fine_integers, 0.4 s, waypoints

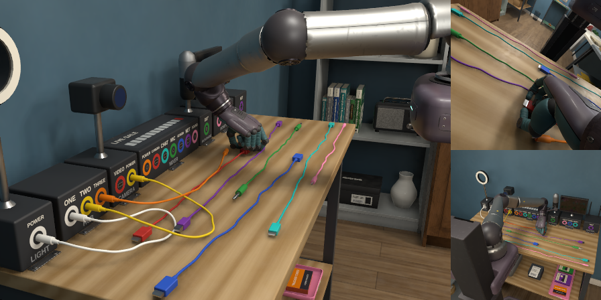R 541 -121 796, 0 -19 -98, -100 0 0, 10, tips 18 29 106, 18 65 107, 7 44 71, -10 40 62, -22 39 57. Base. Camera 184 998 1196, 33 -89 -32, -94 -35 0
54058,-12066,79554,21186,-21221,2012,991,1781,2930,10620,1781,6452,10745,658,4389,7135,-950,4044,6200,-2157,3906,5748,0,0,0

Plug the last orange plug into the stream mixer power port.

54050,-12048,79913,21175,-21220,2038,1201,1686,2778,10663,1686,6588,10738,658,4362,7451,-948,4043,6494,-2133,3890,5912,0,21,-1
